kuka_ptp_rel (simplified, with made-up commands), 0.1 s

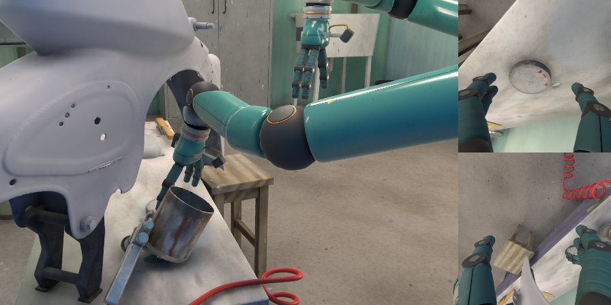R joints 144 58 -77 97 105 -97 -19, 565 -81 284, 0 0 -100, 0 100 0, 126, tips 0 -75 146, 12 74 147, -12 74 147. L joints 106 39 -47 58 -130 78 135, 788 153 61, 35 1 -94, -15 99 -4, 122, tips 0 70 146, 12 -69 146, -12 -69 146. Torso joints 111. Camera 211 856 452, 50 -81 -31, -85 -53 0

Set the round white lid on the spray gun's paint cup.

L: PTP_REL {A1 0.53, A2 -0.96, A3 -0.16, A4 -2.32, A5 -0.07, A6 -0.91, A7 -0.92}
L: GRIP(120.2)
L: SET_thumb({thumb_x 0.0, thumb_y -1.9, thumb_z -0.1})
L: SET_index({index_x 0.0, index_y 2.2, index_z -0.8})
L: SET_middle({middle_x 0.0, middle_y 2.2, middle_z -0.8})
